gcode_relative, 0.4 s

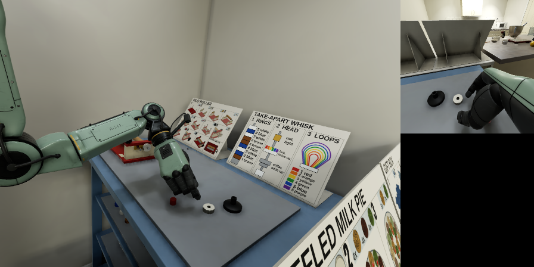R 501 -170 65, 49 -31 -82, -58 -81 -3, 24, tips 20 26 148, 20 86 150, 8 52 89, -13 48 80. Base. Camera 123 -541 370, 68 69 -25, 73 -68 13

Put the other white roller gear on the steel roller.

G91 G1 X-2.8 Y-23.6 Z-0.7 A-5.6 B-5.3 C-5.8 S24.0
